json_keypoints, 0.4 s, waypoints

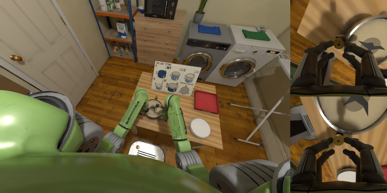R 396 -68 871, 0 0 -100, 99 -17 0, 26, tips 19 -21 147, 18 21 147, -18 19 147, -18 -19 147. L 392 119 871, 0 -1 -100, 62 -78 1, 24, tips 18 20 147, 18 -20 147, -18 -19 147, -18 19 147. Base. Camera 97 18 1629, 49 13 -86, 26 -97 0
{"right": {"points": [396.4, -67.8, 990.8, 373.8, -64.1, 870.8, 419.0, -71.9, 870.8], "thumb": [18.9, -20.5, 147.2], "index": [18.4, 21.2, 146.7], "middle": [-18.4, 19.4, 146.7], "ring": [-18.4, -19.5, 146.7]}, "left": {"points": [391.1, 119.4, 991.1, 405.3, 101.6, 871.3, 378.0, 135.9, 871.0], "thumb": [18.3, 19.9, 147.0], "index": [18.4, -19.9, 147.1], "middle": [-18.4, -19.5, 146.8], "ring": [-18.4, 19.4, 146.8]}, "base": [0.0, 0.0, 0.000]}

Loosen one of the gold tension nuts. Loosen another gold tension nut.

{"right": {"points": [400.2, -68.2, 991.1, 387.4, -69.3, 871.0, 414.7, -66.6, 871.2], "thumb": [18.9, -6.2, 141.7], "index": [18.4, 2.6, 139.7], "middle": [-18.4, 1.8, 139.3], "ring": [-18.4, -1.8, 139.3]}, "left": {"points": [394.1, 115.5, 991.1, 406.1, 107.6, 871.2, 385.0, 123.1, 870.9], "thumb": [18.3, 5.4, 140.7], "index": [18.4, -0.6, 139.2], "middle": [-18.4, -0.1, 138.2], "ring": [-18.4, 0.0, 138.2]}, "base": [0.1, 0.1, 0.000]}
